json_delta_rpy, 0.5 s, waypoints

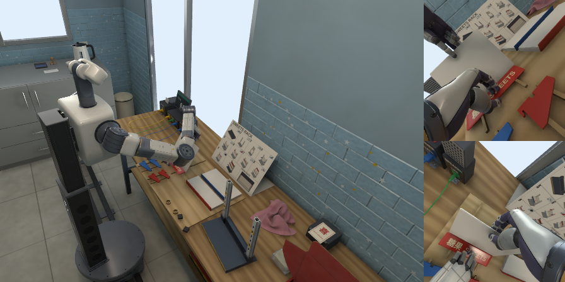R 573 -100 162, -45 7 -89, 88 -12 -46, 0, tips 18 46 122, 22 60 122, 4 60 121, -10 41 66, -22 39 60. L 450 -89 29, 27 -15 -95, -84 45 -31, 16, tips 15 -31 124, 24 -63 126, 6 -62 125, -10 -40 66, -22 -39 60. Base. Camera -315 -1251 1176, 57 60 -57, 75 -66 6

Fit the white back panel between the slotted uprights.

{"right": {"position": {"x": 0.1, "y": -0.4, "z": 18.6}, "rotation": {"roll": -0.3, "pitch": -2.1, "yaw": 0.0}, "thumb": {"thumb_x": 0.3, "thumb_y": 19.5, "thumb_z": -10.3}, "index": {"index_x": -0.6, "index_y": -6.4, "index_z": -2.2}, "middle": {"middle_x": 0.2, "middle_y": -6.8, "middle_z": -3.5}, "ring": {"ring_x": 0.0, "ring_y": 0.0, "ring_z": 0.1}, "little": {"little_x": 0.7, "little_y": 0.0, "little_z": -0.7}}, "left": {"position": {"x": -4.2, "y": 5.5, "z": 14.9}, "rotation": {"roll": 0.0, "pitch": 0.1, "yaw": 0.0}, "grip": 0.58, "thumb": {"thumb_x": 0.0, "thumb_y": 21.2, "thumb_z": 0.0}, "index": {"index_x": 0.0, "index_y": -20.7, "index_z": -0.5}, "middle": {"middle_x": -0.5, "middle_y": -27.3, "middle_z": -0.2}, "ring": {"ring_x": 0.0, "ring_y": -0.1, "ring_z": 0.3}, "little": {"little_x": 0.3, "little_y": 0.5, "little_z": 0.0}}, "base": {"forward": 0.0, "left": -0.1, "turn_left": 0.0}}
